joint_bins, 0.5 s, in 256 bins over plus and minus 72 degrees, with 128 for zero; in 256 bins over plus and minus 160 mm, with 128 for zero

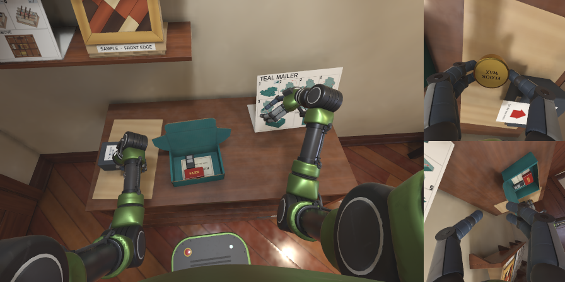R joints 22 10 110 26 -80 -154, 574 -279 301, 19 60 -78, -88 45 13, 40, tips 0 -29 146, 12 28 147, -12 28 147. L joints 1 5 84 -40 -90 -89, 491 299 74, 0 0 -100, -4 100 0, 49, tips 0 30 144, 12 -37 146, -12 -36 146. Torso joints 707. Base. Camera 100 -8 956, 49 -6 -87, -11 -99 0

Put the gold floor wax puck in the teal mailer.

128 128 128 128 128 128 80 128 128 128 128 128 128 128 128 128 102 125 140 130 132 108 69 128 128 128 128 128 128 128 128 128 128 128 128 128
